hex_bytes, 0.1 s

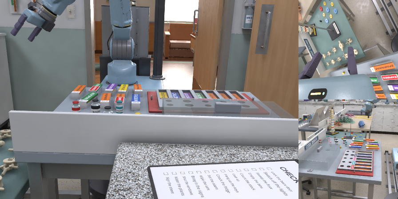R -426 107 1051, -61 79 -8, 29 32 90, 72. Base. Camera 1189, 1 30 95, 100 -3 0

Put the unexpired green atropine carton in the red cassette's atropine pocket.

7A07E383888D815671000800800800
